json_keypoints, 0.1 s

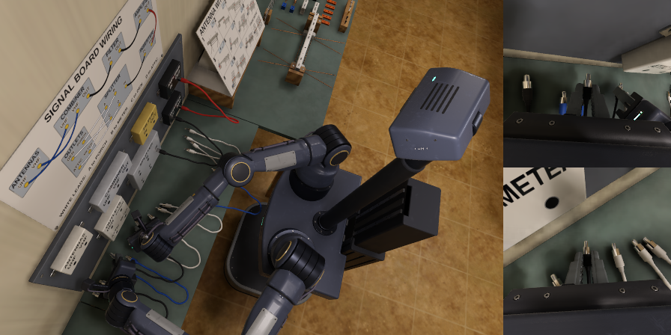R 567 220 828, 50 -29 -82, -50 -87 0, 12. L 578 346 868, 49 -51 -71, -16 -85 50, 12. Base. Camera 286 410 1985, 0 -43 -91, -94 -31 15
{"right": {"points": [507.7, 254.6, 926.5, 575.3, 234.0, 828.2, 559.4, 206.2, 828.2]}, "left": {"points": [519.3, 406.6, 952.8, 575.6, 331.9, 876.0, 580.8, 359.5, 859.8]}, "base": [0.0, 0.0, 0.000]}

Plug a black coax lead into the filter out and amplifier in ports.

{"right": {"points": [507.1, 250.7, 949.7, 572.5, 226.2, 851.6, 562.7, 208.8, 851.5]}, "left": {"points": [519.0, 404.5, 972.3, 576.3, 335.4, 892.0, 579.5, 352.7, 882.0]}, "base": [0.1, 0.0, 0.000]}
